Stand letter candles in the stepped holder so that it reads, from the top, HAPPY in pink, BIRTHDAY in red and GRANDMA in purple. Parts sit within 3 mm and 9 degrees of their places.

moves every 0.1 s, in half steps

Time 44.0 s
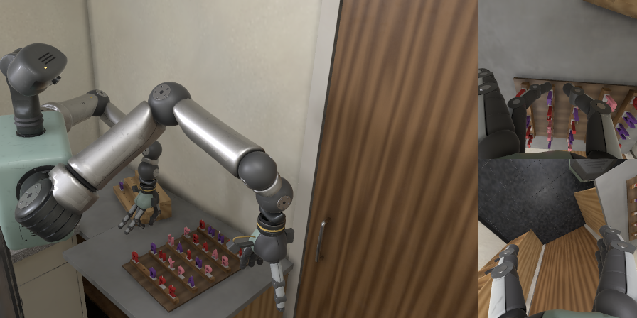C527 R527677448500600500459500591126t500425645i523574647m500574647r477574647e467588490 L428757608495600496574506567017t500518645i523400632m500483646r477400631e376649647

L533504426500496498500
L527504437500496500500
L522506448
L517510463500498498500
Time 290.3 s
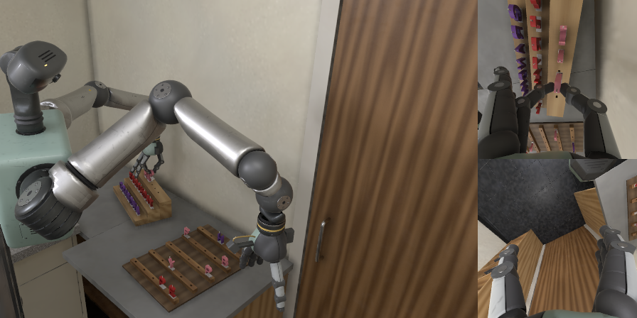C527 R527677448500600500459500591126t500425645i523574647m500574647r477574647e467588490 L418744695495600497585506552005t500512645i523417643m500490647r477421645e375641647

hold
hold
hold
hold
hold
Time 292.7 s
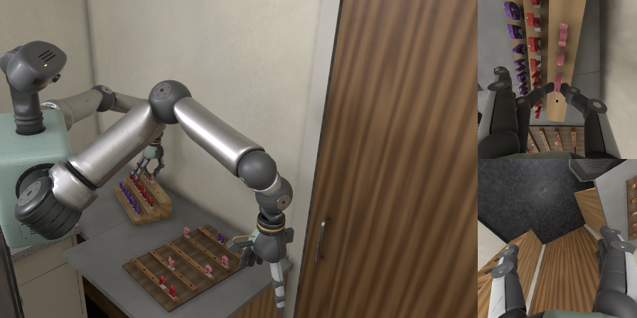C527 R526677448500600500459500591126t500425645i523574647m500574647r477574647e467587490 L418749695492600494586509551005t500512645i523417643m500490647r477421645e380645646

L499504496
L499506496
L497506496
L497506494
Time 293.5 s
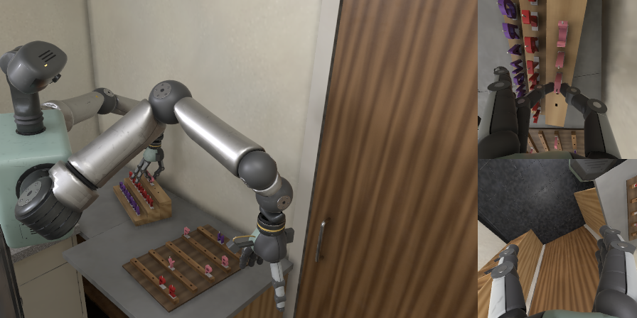C527 R527677448500600500459500591126t500425645i523574647m500574647r477574647e467587490 L418752695492600494586509551005t500512645i523417643m500490647r477421645e381647645

hold
Lt500493498i500496497m500512495
Lt500498499i500498499m500504498
Lt500501500i500499500m500499500
hold
Lt500501500
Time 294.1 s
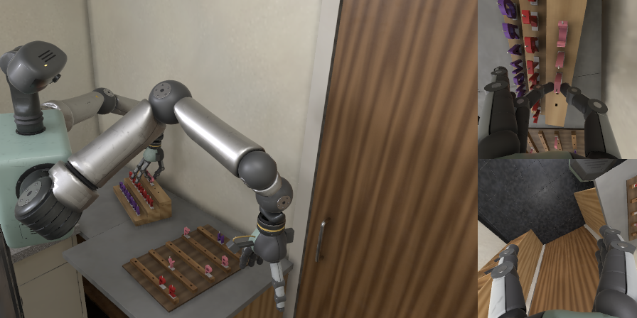C527 R527677448500600500459500591126t500425645i523574647m500574647r477574647e467587490 L418752695492600494586509551008t500513645i523416643m500488647r477421645e381647645

Lt500501500m500499500
Lt500503500i500497498m500497500r500496498
Lt500506500i500492495m500494500r500490494
Li500487491r500484490
Lt500503500i500487491m500497500r500484489
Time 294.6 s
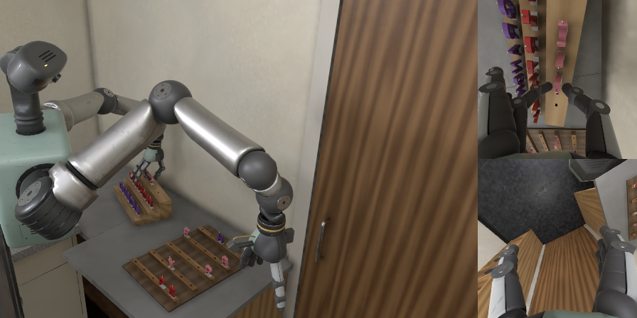C527 R527677448500600500459500591126t500425645i523574647m500574647r477574647e467587490 L418752695492600494586509551017t500518645i523409639m500483647r477413640e381647645

Li500491493r500487491
Li500493494m500501499r500491493
L497494496
L499482494i500497497r500498498
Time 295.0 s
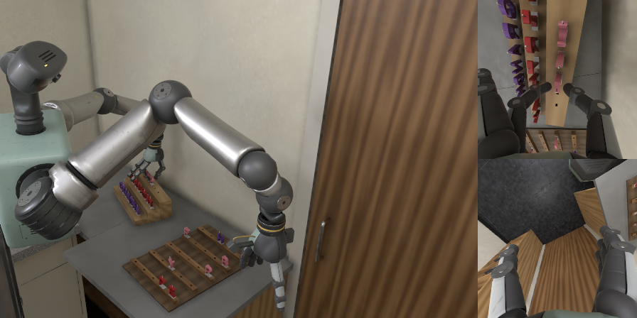C527 R527677448500600500459500591126t500425645i523574647m500574647r477574647e467587490 L418752695492600494586509551018t500519645i523400631m500483647r477400631e381647646

L502470490i500498498r500497497
L510466476500498500500
L520468457
L531476437500498500500
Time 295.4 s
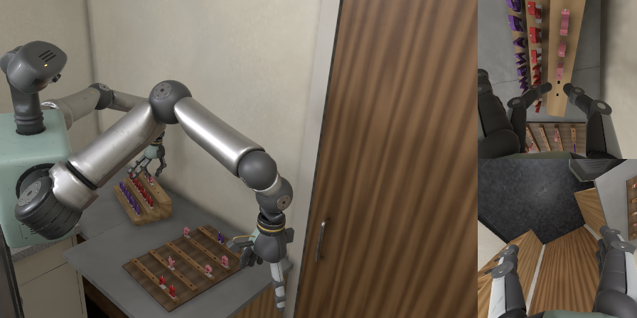C527 R526677448500600500459500591126t500425645i523574647m500574647r477574647e467587490 L420746690492600494585509552018t500519645i523398630m500484646r477400632e377642647

L541484423502496500500
L545494414502496500500
L548498408500496500500
L550502405500494500500
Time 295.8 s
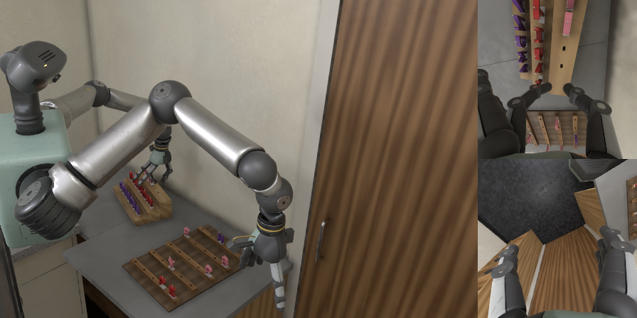C527 R526677448500600500459500591126t500425645i523574647m500574647r477574647e467588490 L430744672493600495584509554018t500519645i523398629m500484646r477400632e375641647

L550506405
L548508406500496498500e533502493
L548508408500496498500
L548508408500496498500
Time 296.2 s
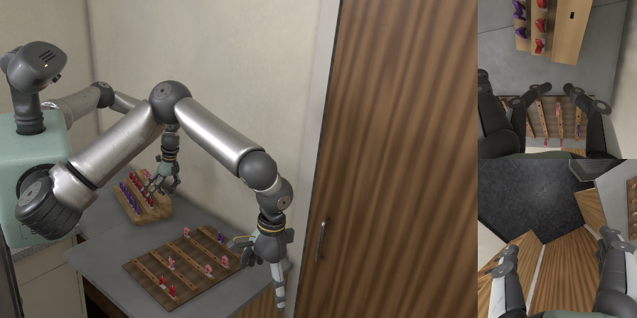C527 R527677448500600500459500591126t500425645i523574647m500574647r477574647e467588490 L442746652494600495582508557018t500519645i523398629m500484646r477400632e381641646

L548510408500496500500
L550508407500494500500
L550508405
L550510405500496498500
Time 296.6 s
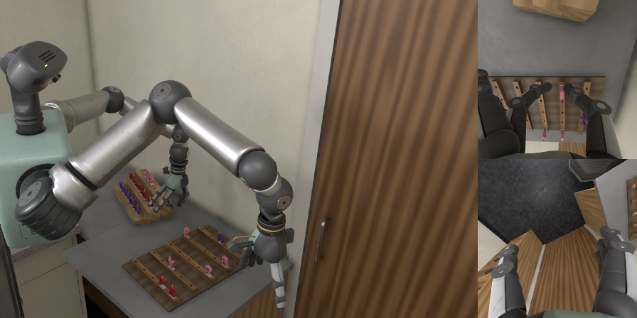C527 R527677448500600500459500591126t500425645i523574647m500574647r477574647e467588490 L453749631494600495579508560018t500519645i523398629m500484646r477400632e392644642

L548510408502496498500e562512470
L548508408500496498500e564512466
L549508410500494498500e565514462
L549510410
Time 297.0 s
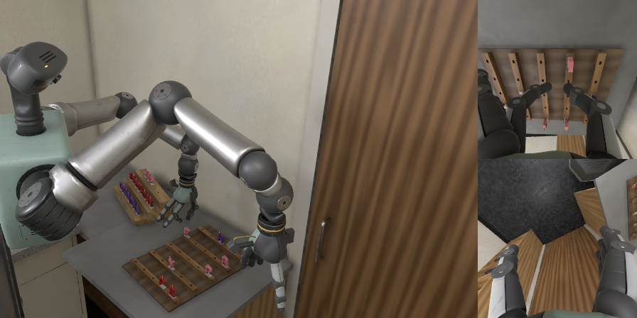C527 R527677447500600500459500591126t500425645i523574647m500574647r477574647e467588490 L464751611495600495577507563018t500519645i523398629m500484646r477400632e405647635

L550510407502496500500
L548508408502496500500
L548510406500496498500
L547510410500494498500
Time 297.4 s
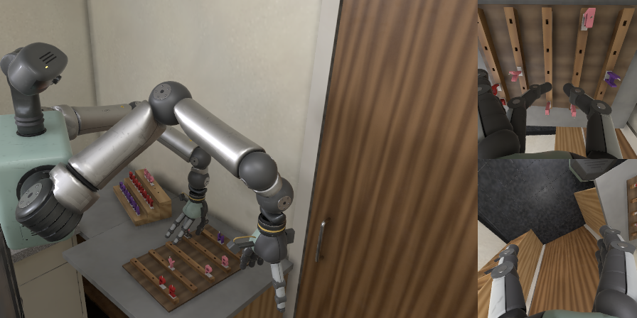C527 R527677447500600500459500591126t500425645i523574647m500574647r477574647e466588490 L475754591495600496575507566018t500519645i523398629m500484646r477400632e419651624

L545512412
L542512419500496498500
L537512427500496498500
L531512439
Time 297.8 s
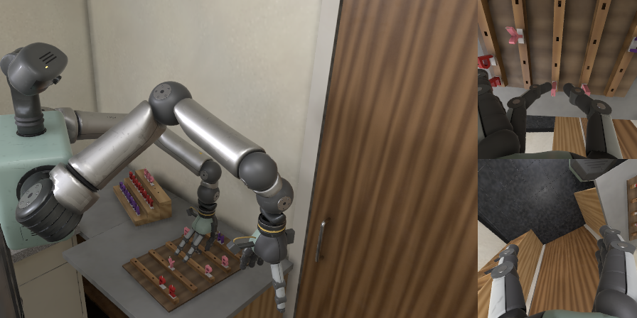C527 R527677447500600500459500591126t500425645i523574647m500574647r477574647e466588490 L485757573495600495573506568018t500519645i523398629m500484646r477400632e430655609

L525510452502498498500
L517512465
L509514480500498500500
L501508492
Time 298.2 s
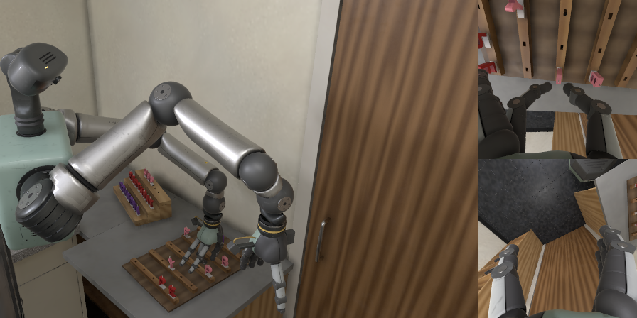C527 R527677447500600500459500591126t500425645i523574647m500574647r477574647e466588490 L490760565496600496572506569018t500519645i523398629m500484646r477400632e435658600

hold
hold
hold
L498498500
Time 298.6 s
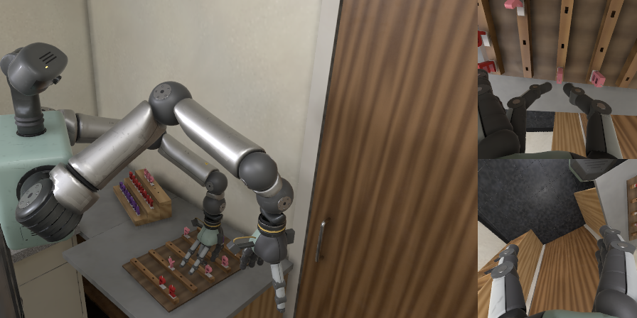C527 R527677447500600500459500591126t500425645i523574647m500574647r477574647e466588490 L490760564496600496572506569018t500519645i523398629m500484646r477400632e435658600

hold
hold
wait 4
L496498503
L495500505
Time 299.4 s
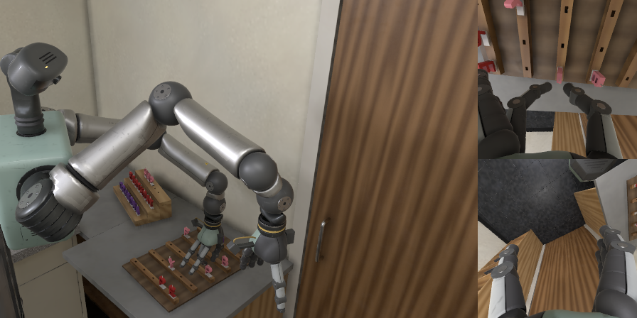C527 R527677447500600500459500591126t500425645i523574647m500574647r477574647e466588490 L490760564496600496572506569018t500519645i523398629m500484646r477400632e435658600

L495500505
hold
hold
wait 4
L498504500
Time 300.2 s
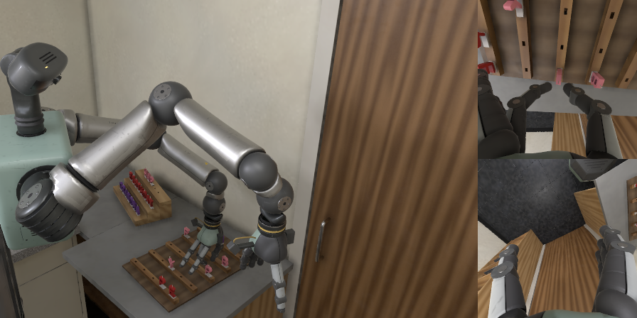C527 R527677447500600500459500591126t500425645i523574647m500574647r477574647e466588490 L490761565496600496572506569018t500519645i523398629m500484646r477400632e435658601

L498512500500502500500
L498518500
L496520501
L496520501
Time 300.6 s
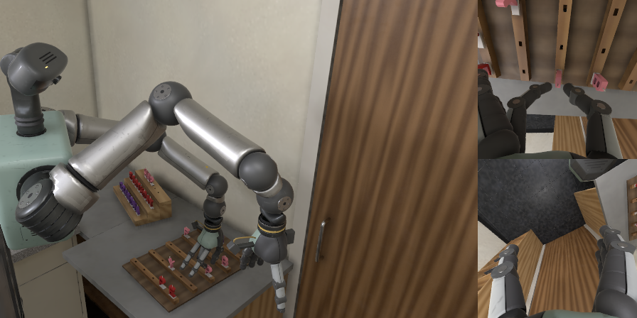C527 R527677447500600500459500591126t500425645i523574647m500574647r477574647e466588490 L490764565495600496572506569018t500519645i523398629m500484646r477400632e435660599

L496518501e504508485
L496512501e504504487
L498508500e501500492
Le501504494
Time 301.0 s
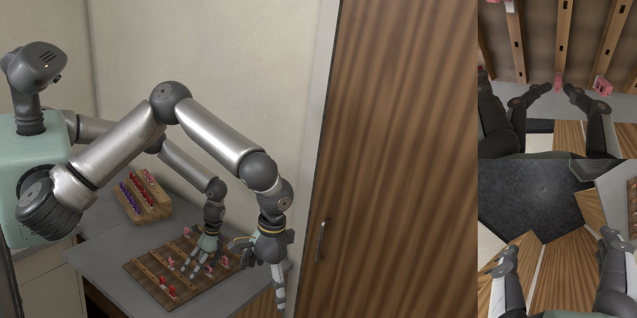C527 R527677447500600500459500591126t500425645i523574647m500574647r477574647e467588490 L490768565496600496572506569018t500519645i523398629m500484646r477400632e435661598

hold
L496498501
hold
Lt500498500m500501500r500497498
Lt500495500m500504500
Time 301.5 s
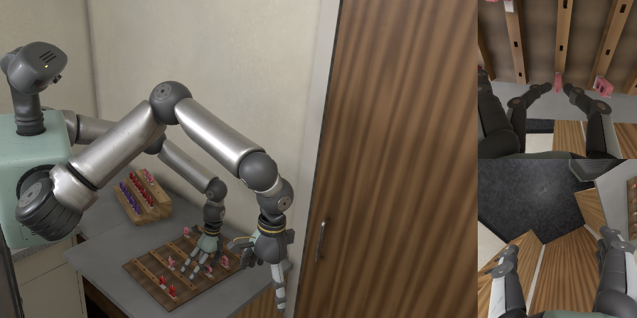C527 R527677447500600500459500591126t500425645i523574647m500574647r477574647e467588490 L490768565496600496572506569017t500518645i523398629m500484646r477399631e435662597

Lt500495500
Lt500495500m500504500
Lt500495500m500504500
Lt500495500m500504500
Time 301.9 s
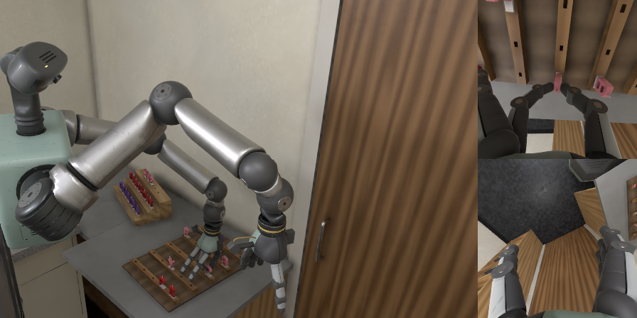C527 R527677447500600500459500591126t500425645i523574647m500574647r477574647e467588490 L490768565496600496572506569008t500513645i523398629m500488647r477398629e435662597

Lt500499500m500501500
Lt500496498i500501501m500506497r500502501
Lt500493496i500506505m500512494r500506505
Lt500491495m500515493r500506505
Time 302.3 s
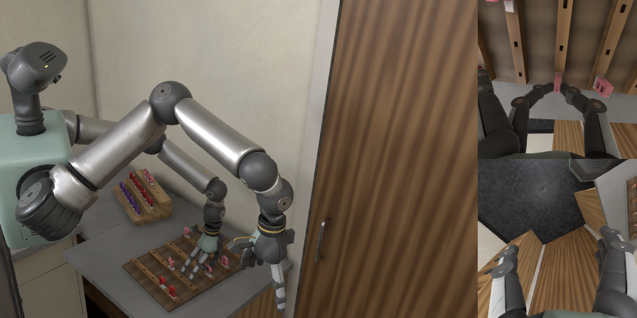C527 R527677447500600500459500591126t500425645i523574647m500574647r477574647e467588490 L490768565496600496572506569005t500512645i523400632m500489646r477401632e435662597

L496496501t500491496i500506505m500513494r500506505
L496486501i500506505m500513494r500506505
L498474500i500507505r500507505
L496464503i500507505r500507504
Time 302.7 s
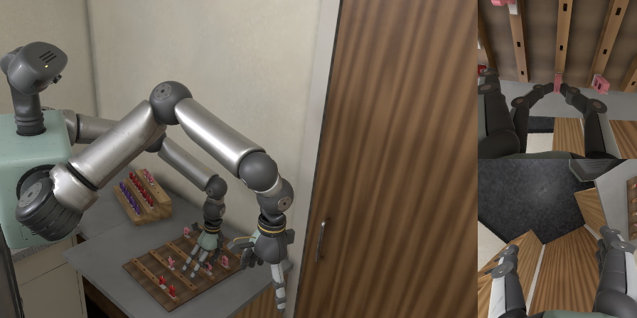C527 R527677447500600500459500591126t500425645i523574647m500574647r477574647e467588490 L490764565496600496572506569005t500512644i523408638m500489646r477408637e435660599

L493460507i500507504r500507504
L485464523500502500500i500507504r500507504
L476470540i500506503r500507504
L466474558500504500500i500506503r500507504
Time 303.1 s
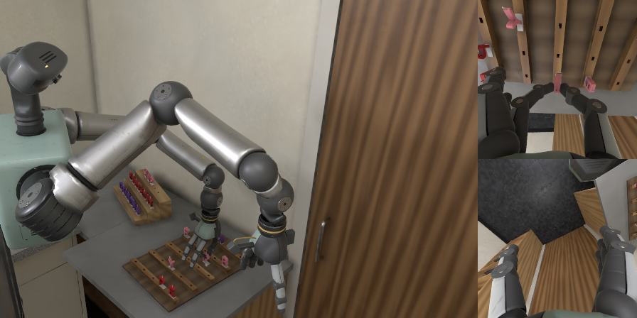C527 R527677447500600500459500591126t500425645i523574647m500574647r477574647e467588490 L487757571496600496573506568005t500512644i523416642m500489646r477416642e432656606

L458478571i500506503r500507503
L452478582500504500500
L449480587498504500500i500504502
L445484591498504500500
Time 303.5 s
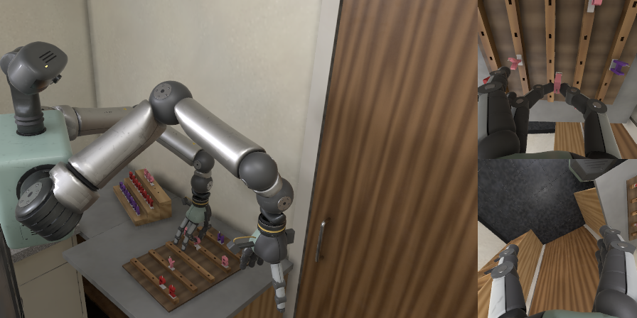C527 R527677447500600500459500591126t500425645i523574647m500574647r477574647e467588490 L477753589496600496575506566005t500512644i523421645m500489646r477422645e422652621

L446484593500506500500e444476557
L446486595
L445486591500504500500
L445488591500506502500
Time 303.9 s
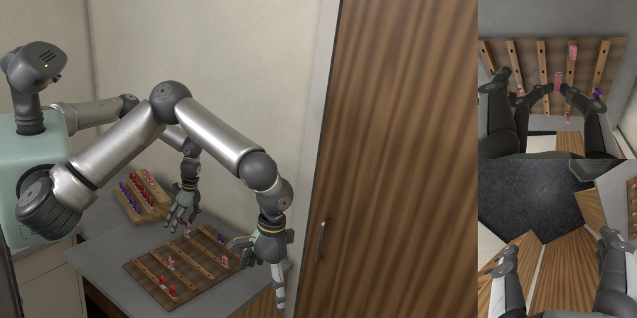C527 R527677447500600500459500591126t500425645i523574647m500574647r477574647e467587490 L465750610496600496578505563005t500512644i523422645m500489646r477422645e407647634

L445488591500506502500
L445486591
L447486591500504500500
L446486593500506500500
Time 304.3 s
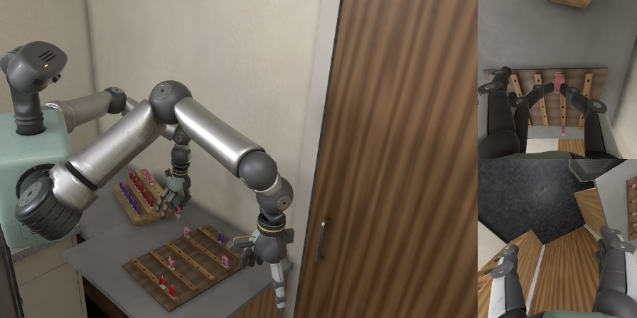C527 R527677448500600500459500591126t500425645i523574647m500574647r477574647e467587490 L454748631496600496580506560005t500512644i523422645m500489646r477422645e393644642

L445486591e448486520
L447486589500504500500e458484517
L447486591e457488513
L447488589500504502500e467494509
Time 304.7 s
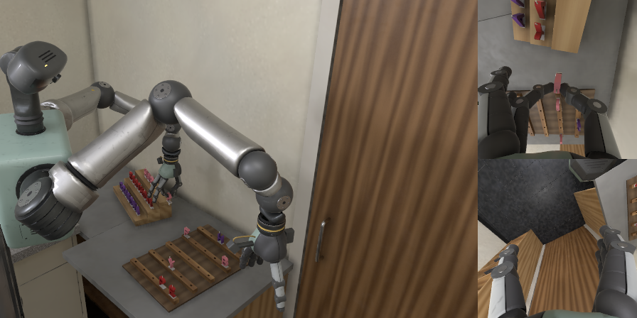C527 R527677448500600500459500591126t500425645i523574647m500574647r477574647e467587490 L442745652496600496582506557005t500512644i523422645m500489646r477422645e381641646

L447488591502506502500e473494506
L449488587502506500500e475492506
L447488587500504500500
L450490581500504500500
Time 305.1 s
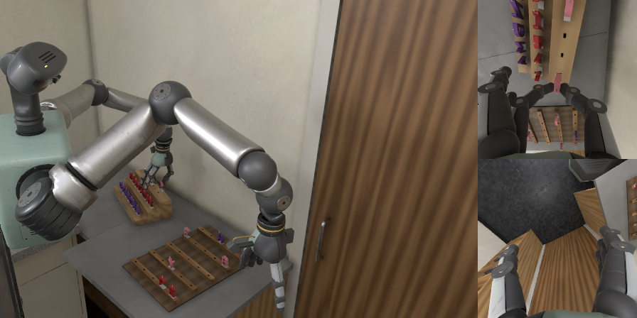C527 R526677448500600500459500591126t500425645i523574647m500574647r477574647e467588490 L431743672495600496584506554005t500512644i523422645m500489646r477422645e373640648

L457490573
L464496558502502500500
L471500547500502502500
L479504534500502502500
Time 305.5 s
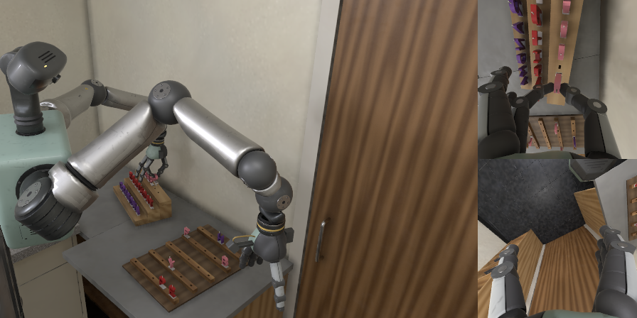C527 R526677448500600500459500591126t500425645i523574647m500574647r477574647e467588490 L424743685495600496585506552005t500512644i523422645m500489646r477422645e372640648

L487506518
L491504507
hold
hold
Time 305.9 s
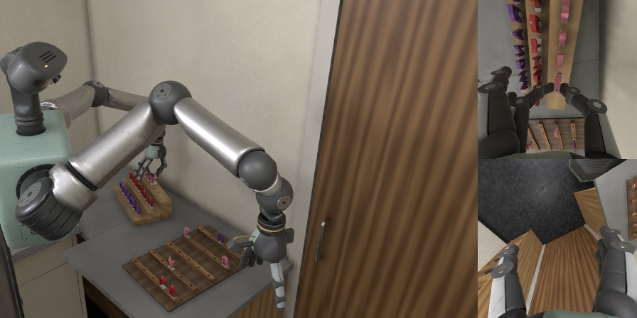C527 R527677448500600500459500591126t500425645i523574647m500574647r477574647e467588490 L422744687495600496585506552005t500512644i523422645m500489646r477422645e373641648

hold
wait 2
L501498496
L503498493
hold
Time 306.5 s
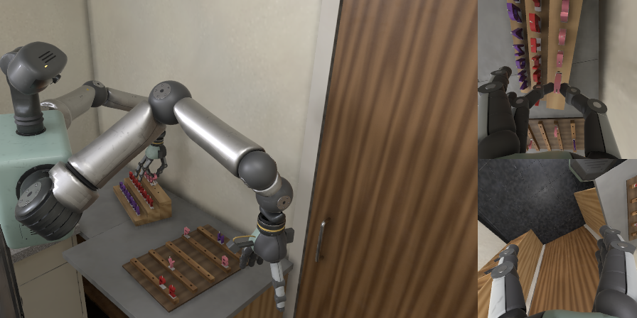C527 R527677448500600500459500591126t500425645i523574647m500574647r477574647e467588490 L423744687495600497585506552005t500512644i523422645m500489646r477422645e373641648

L499496494
hold
hold
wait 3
L497500496
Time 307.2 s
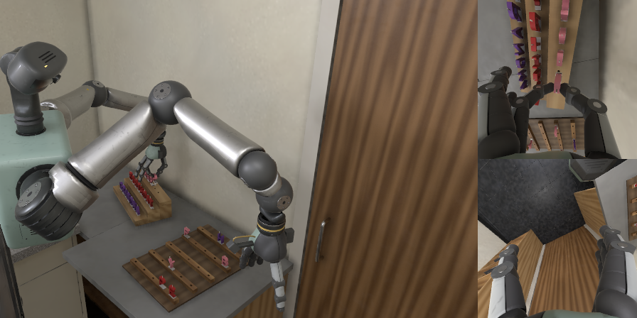C527 R527677448500600500459500591126t500425645i523574647m500574647r477574647e467588490 L423744687495600497585506552005t500512644i523422645m500489646r477422645e373641648

L497504496500502500500
L497506496
L499508496
L499508496500500502500
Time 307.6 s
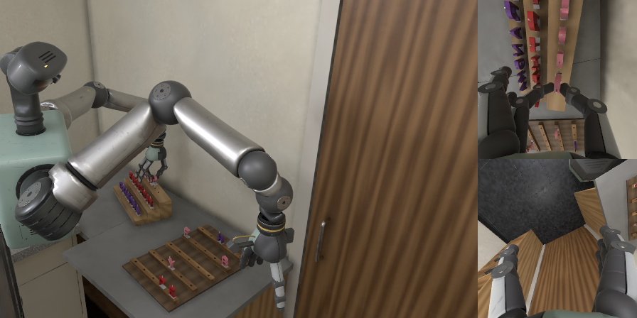C527 R526677448500600500459500591126t500425645i523574647m500574647r477574647e467588490 L423746686494600496586507551005t500512644i523422645m500489646r477422645e374642648

L497506496
L498506498
L498504498
L497502496
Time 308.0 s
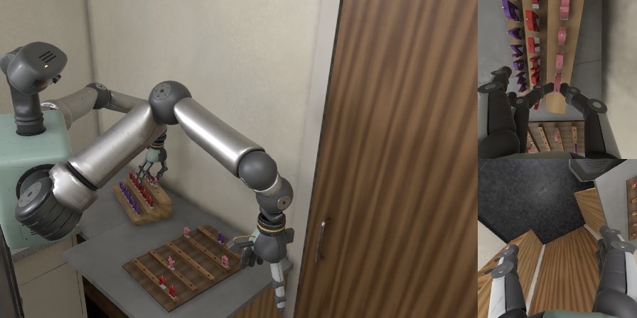C527 R527677448500600500459500591126t500425645i523574647m500574647r477574647e467588490 L423748687494600496586507551005t500512644i523422645m500489646r477422645e375643647

L499502496
L499504496
L499504496
L497506496
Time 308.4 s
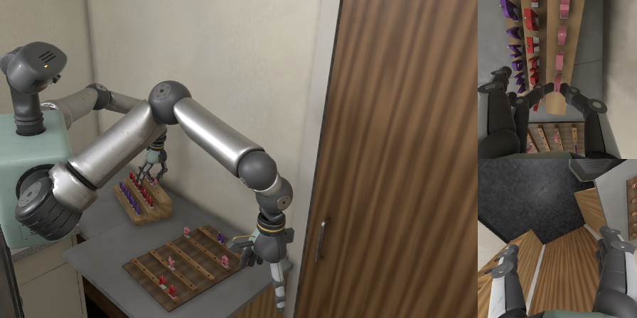C527 R527677448500600500459500591126t500425645i523574647m500574647r477574647e467588490 L423750687494600496586507551005t500512644i523422645m500489646r477422645e376643647

L497508496
L498508498
L500506498
L499502496
